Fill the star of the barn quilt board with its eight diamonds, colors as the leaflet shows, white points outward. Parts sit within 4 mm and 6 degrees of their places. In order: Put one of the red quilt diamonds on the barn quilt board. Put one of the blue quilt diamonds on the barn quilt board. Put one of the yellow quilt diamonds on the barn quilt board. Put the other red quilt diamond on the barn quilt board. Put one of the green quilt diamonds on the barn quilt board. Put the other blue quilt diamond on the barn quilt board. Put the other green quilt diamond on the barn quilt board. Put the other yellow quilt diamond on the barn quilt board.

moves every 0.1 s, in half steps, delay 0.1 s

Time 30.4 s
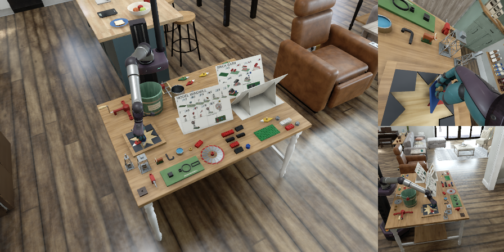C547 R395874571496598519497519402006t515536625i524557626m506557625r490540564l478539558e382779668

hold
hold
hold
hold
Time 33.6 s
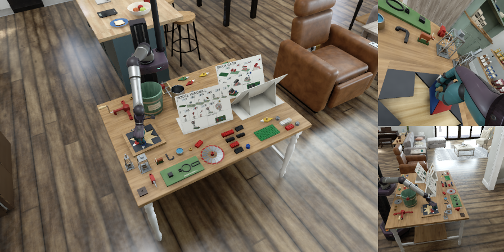C547 R395882569497600501496501400009t515535625i524557625m506558626r490540564l478539558e385778668

R506448511500496500500t500491500i500511500m500510500l501500501
R515428524500492500500i500507500r500500502
R530416547500482500500i499501500m500501500e475418534
R546414571500472500500e471406543
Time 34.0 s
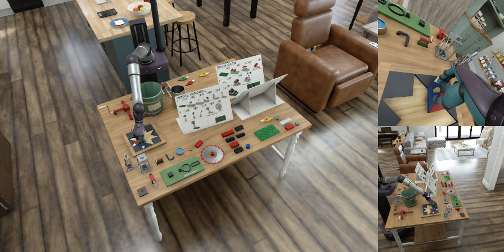C547 R395875570497600501498501400031t515524625i524570625m506570626r490540565l479539559e384772670

R556422590502464499500
R564428600501460497500t500501500
R567438605501460497500
R568442607501458497500
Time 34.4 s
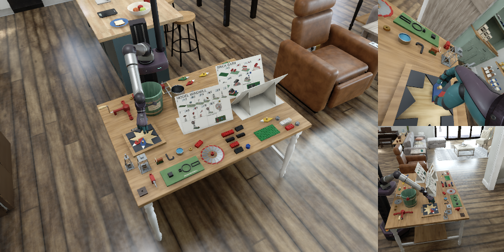C547 R404862583497600501516501401031t515524625i523569625m506570626r490540566l479539559e379756678

R569446608502458499500
R570450610502456499500
R571452609501456497500
R572454611501456497500
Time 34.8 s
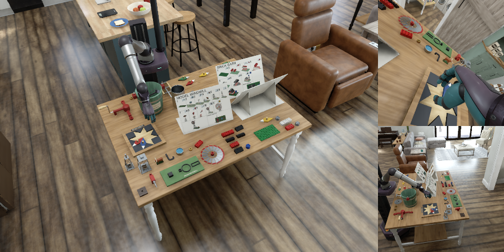C547 R415853601497600500539501408030t515524625i523569625m506570626r490540566l479539559e374744687

R570456612501456497500
R570458612502456499500
R570458612502456499500
R572460611502456499500
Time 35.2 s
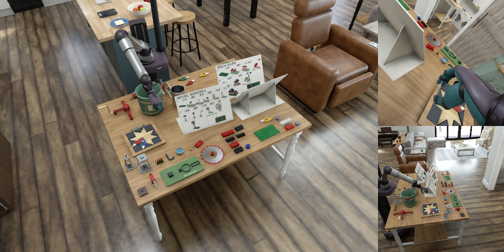C547 R427845619498600499561500420030t515524625i523569625m506570626r490540566l479539559e367738695

R571460609503456496500e457500526
R568462607503458496500e460504519
R560466597503462496500e467506514
R554470587502466499500e477504508
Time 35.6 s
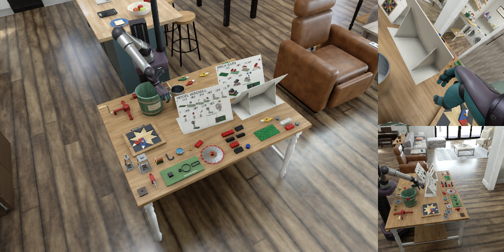C547 R439839637499600500578500438030t515524625i523569625m506570626r490540566l479539559e361736701

R545476569502472499500e484506504
R534482554502478499500
R521488534502486499500
hold
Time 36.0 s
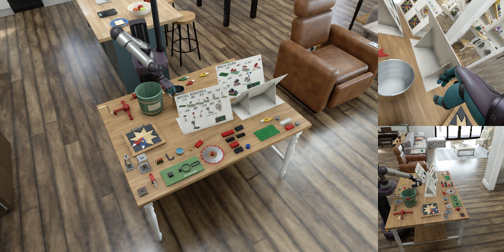C547 R447835650499600500588500453030t515524625i523569625m506570626r490540566l479539559e359736702

hold
hold
hold
B499499504
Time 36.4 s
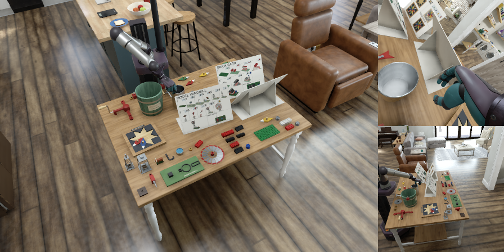C547 R448834652500600500590501455030t515524625i523569625m506570626r490540566l479539559e358737702

B495497514
B491492529
B486488544
B483484557
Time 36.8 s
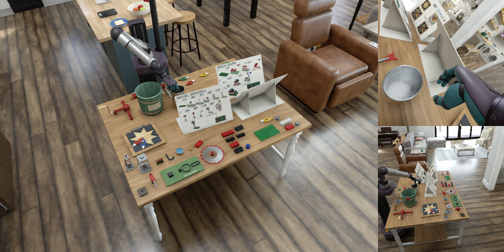C547 R452834658500600501592501461030t515524625i523569625m506570626r490540566l479539559e359737702

B481482566
B479481572
B479480573
B479481571
